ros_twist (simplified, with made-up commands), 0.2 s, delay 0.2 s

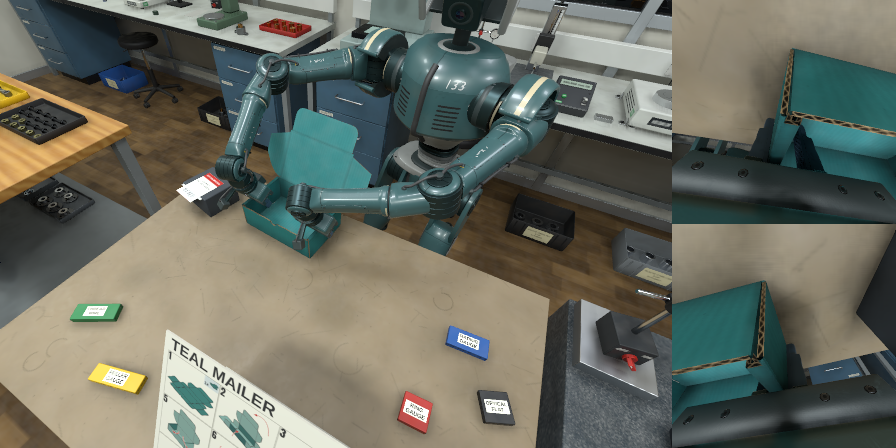R 477 -278 24, -43 -8 -90, 19 -98 0, 9. L 433 -61 30, -43 -7 -90, 17 -98 0, 28. Base. Camera 857 372 719, -50 -46 -74, -70 72 3

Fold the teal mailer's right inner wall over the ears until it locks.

right_twist: {linear: {x: 0.000, y: 0.000, z: 0.000}, angular: {x: 0.00, y: 0.00, z: 0.00}}
right_gripper: {position: 0.000}
left_twist: {linear: {x: -0.002, y: 0.019, z: 0.010}, angular: {x: -0.01, y: -0.01, z: 0.03}}
left_gripper: {position: 0.014}
cmd_vel: {linear: {x: 0.000, y: 0.000}, angular: {z: 0.00}}
